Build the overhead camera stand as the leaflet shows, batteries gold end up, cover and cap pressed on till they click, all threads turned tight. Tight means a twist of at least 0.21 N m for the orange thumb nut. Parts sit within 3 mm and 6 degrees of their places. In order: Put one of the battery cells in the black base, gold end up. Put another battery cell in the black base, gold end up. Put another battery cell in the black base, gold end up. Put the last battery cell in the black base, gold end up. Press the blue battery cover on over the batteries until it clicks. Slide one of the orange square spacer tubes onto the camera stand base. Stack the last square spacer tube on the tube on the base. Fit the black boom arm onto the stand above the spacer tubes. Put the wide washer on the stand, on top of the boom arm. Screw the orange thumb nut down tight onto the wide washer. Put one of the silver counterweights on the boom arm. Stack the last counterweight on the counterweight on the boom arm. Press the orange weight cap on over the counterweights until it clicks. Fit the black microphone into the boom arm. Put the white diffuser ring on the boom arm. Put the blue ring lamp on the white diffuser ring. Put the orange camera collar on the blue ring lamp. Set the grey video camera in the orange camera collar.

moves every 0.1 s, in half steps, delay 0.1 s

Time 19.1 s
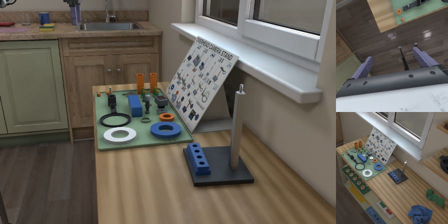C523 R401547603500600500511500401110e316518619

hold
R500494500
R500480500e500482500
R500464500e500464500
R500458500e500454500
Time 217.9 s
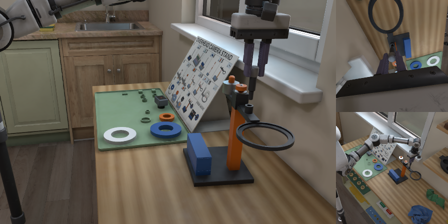C523 R547551419500600500401500489019e473503472

hold
R500506500
R498514501
R498520501500502500500
R498518501
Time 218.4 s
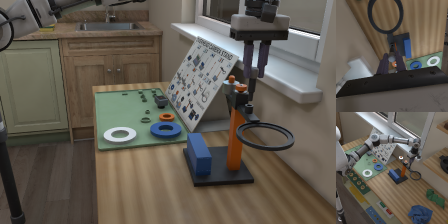C523 R546553419500600500401500489019e473504473

R500516500
R500514500
R500520500
R500526500
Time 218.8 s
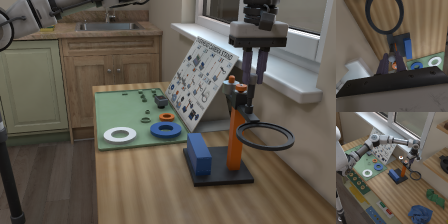C523 R546556419500600500401500490019e474505473

R500524500
hold
hold
R500504500500500500515
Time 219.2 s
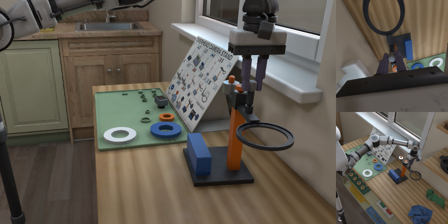C523 R546559419500600500401500490019e474507474

hold
hold
hold
hold
hold
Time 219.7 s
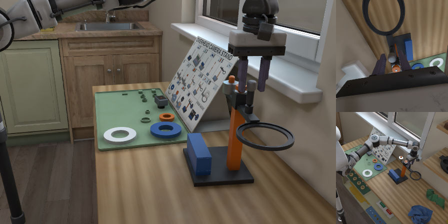C523 R546560419500600500401500490034e474507474

R498496501
R500480500
R498462501
R486446511500502500500
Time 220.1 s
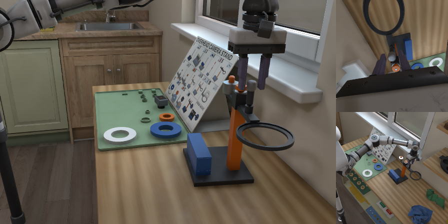C523 R546556419500600500401500490034e474505473

R466446525500504500504
R441462542500508500500
R422486556501512502500e453488589
R412502564501514502500
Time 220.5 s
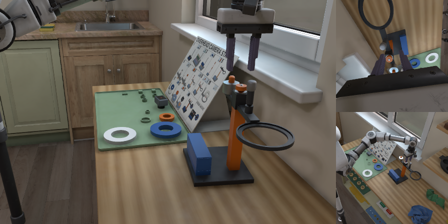C523 R536549427501600500400501495038e467500485

R409510566499514503500
R411516565498514501500
R411524565498514501500
R412532564499516503500
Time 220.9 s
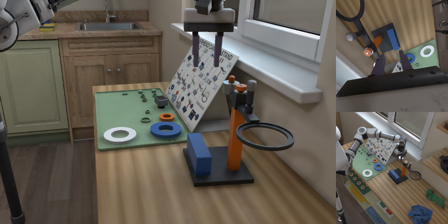C523 R518551440501600500400501505038e453500503

R414538563499516503500
R417544561501514502500
R421552559501514502500
R424558557499514503500
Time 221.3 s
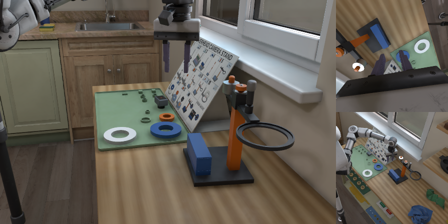C523 R501560452500600500401500515038e438503517

R426564556498514501500e425540554
R430566554500514500500e425544550
R431568553500514500500
R433570552501514502500
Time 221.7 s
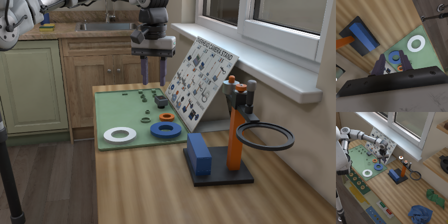C523 R488572462500600500403500523038e426509525

R431570553499514503500
R431570553500514500500
R433570552500514500500
R433570552500512500500
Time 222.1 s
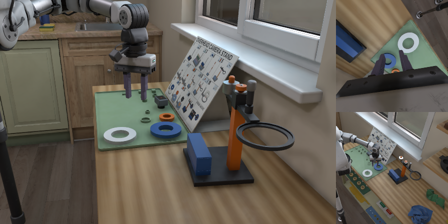C523 R473588474500600500406500534038e405519533

R434570553500512500500
R433570552500514500500
R433568552501514502500
R438570549500512500500
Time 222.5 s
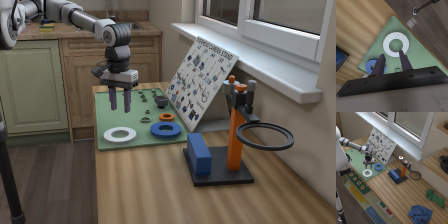C523 R459602484500600500410500543038e386524534

R447572541500510500500
R465564528
R482550513501504502500
R496528505
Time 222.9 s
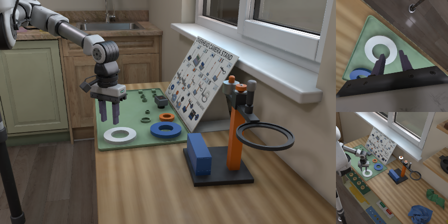C523 R451615490500600500412500547038e377529533

R500510500
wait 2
R500500500
R501508502
R499522503499498498500
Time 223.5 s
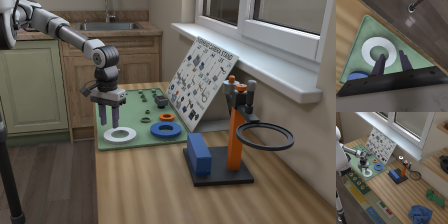C523 R451616490499600500412499547038e377530533

R499532503
R501532502
R502522499502500499500
R500512500
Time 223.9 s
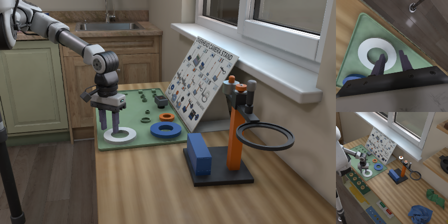C523 R451622491500600499412500547038e377534533

hold
R500500500
R499498498500500500462
hold
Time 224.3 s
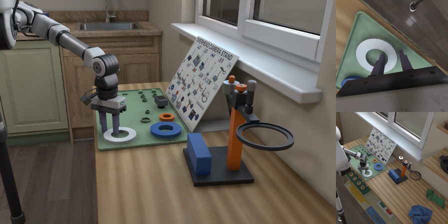C523 R451623490500600500412500547038e377534533

R500500500
Re497508499
hold
hold
R500496500
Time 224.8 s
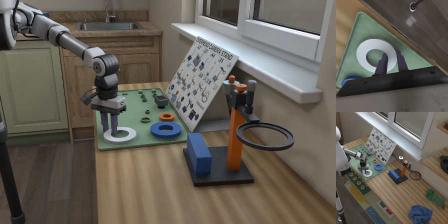C523 R451623491500600500412500547025e377535533

R500480500
R500456500
R501426502
R499404503
